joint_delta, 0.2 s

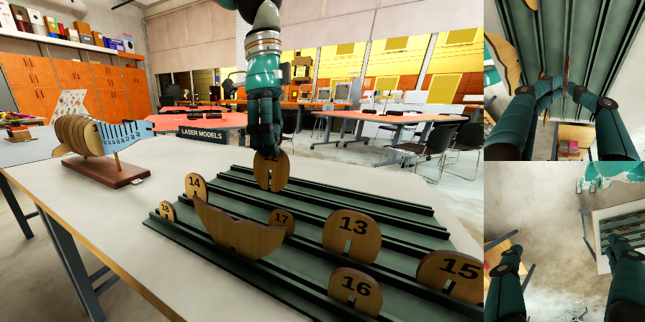R joints 19 147 19 88 -30 109 111, 292 -329 1333, 0 0 -100, 0 100 0, 126, tips 0 -75 146, 12 74 147, -12 74 147. L joints 122 73 -117 107 -61 59 54, 451 231 975, -1 -16 -99, 98 19 -5, 0, tips 0 10 144, 12 -7 146, -12 -7 146. Torso joints 472. Base. Head 41 20. Camera 178 61 1064, 71 62 -34, 66 -75 0

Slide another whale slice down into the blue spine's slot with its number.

R500500500501500500500500 L562525513491538567550500t500477486i500518490m500519491 B500500500 E500500
